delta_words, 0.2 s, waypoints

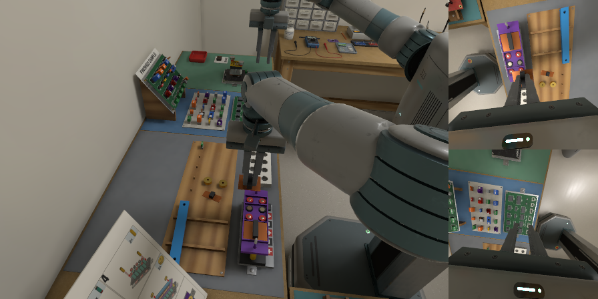R 159 434 1000, -1 100 -1, 99 1 -11, 28. L 81 527 477, -1 100 1, -99 -1 11, 12. Base. Camera 669, 2 67 75, 100 -3 0

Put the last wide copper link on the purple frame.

R left 1 tipaway 0 L right 17 down 38 near 51 tipnear 1 cw 1 close 12 B499500500
